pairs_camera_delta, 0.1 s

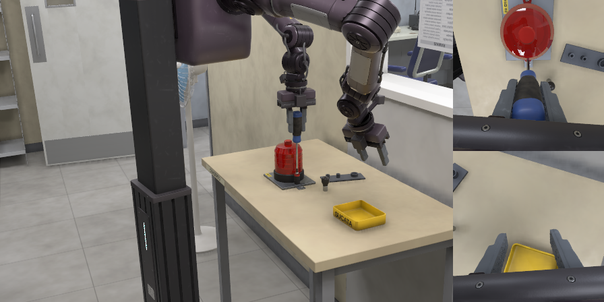R 409 20 1596, 41 69 59, 70 18 -69, 55. L 221 -72 1817, 5 95 30, 97 -12 22, 29. Base. Camera 1476, -5 -95 -31

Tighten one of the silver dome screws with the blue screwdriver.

R: position x=+0 y=+1 z=+0 rotation rx=+0.0 ry=+0.0 rz=+0.1 | L: position x=+0 y=+4 z=+1 rotation rx=+1.6 ry=+26.7 rz=+8.2 grip=-29 | base forward=+0 left=+0 turn_left=+0.0
